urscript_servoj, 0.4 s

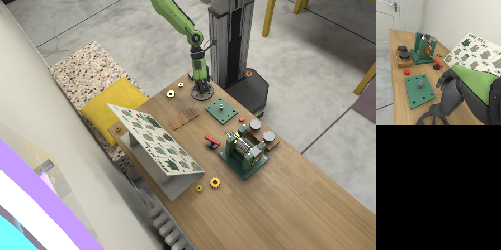R joints -50 77 112 -35 115, 341 -443 128, 15 18 -97, 79 -62 0, 46, tips 15 17 125, 21 77 125, 4 77 125, -13 78 122. Torso joints 891. Base. Camera 1008 -803 1071, -48 16 -86, 49 87 -11
servoj([-0.8663, 1.3409, 1.9492, -0.6121, 2.0005])
rq_move(134)
set_thumb([0.015, 0.017, 0.125])
set_index([0.021, 0.077, 0.125])
set_middle([0.004, 0.077, 0.125])
set_ring([-0.013, 0.078, 0.122])
set_torso([0.891])
set_base([0.000, 0.000, 0.0000])

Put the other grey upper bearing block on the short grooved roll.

servoj([-0.8628, 1.1432, 2.0848, -1.0144, 2.1067])
rq_move(133)
set_thumb([0.015, 0.016, 0.125])
set_index([0.021, 0.078, 0.125])
set_base([0.000, 0.000, 0.0005])
